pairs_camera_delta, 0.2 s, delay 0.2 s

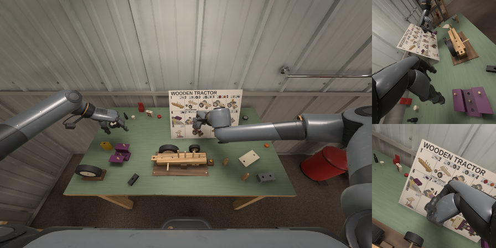R 55 12 698, -28 62 73, -5 -77 64, 0, tips 35 45 86, 23 37 119, 6 44 75, -13 40 67. L -343 28 649, 1 64 77, -94 26 -21, 45, tips 16 -6 126, 28 -91 127, 6 -44 100, -13 -40 67. Base. Head 0 50. Camera 1527, 0 -64 -77

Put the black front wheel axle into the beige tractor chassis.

R: position x=+0 y=+0 z=+0 thumb thumb_x=-6 thumb_y=-5 thumb_z=-5 index index_x=+1 index_y=+15 index_z=+6 middle middle_x=+0 middle_y=+0 middle_z=+0 ring ring_x=+0 ring_y=+0 ring_z=+0 | L: position x=+0 y=+0 z=+0 grip=+26 thumb thumb_x=+1 thumb_y=+19 thumb_z=-4 index index_x=+1 index_y=-14 index_z=-4 middle middle_x=+0 middle_y=+1 middle_z=-24 ring ring_x=+0 ring_y=+0 ring_z=+0 | base forward=+0 left=+0 turn_left=+0.0
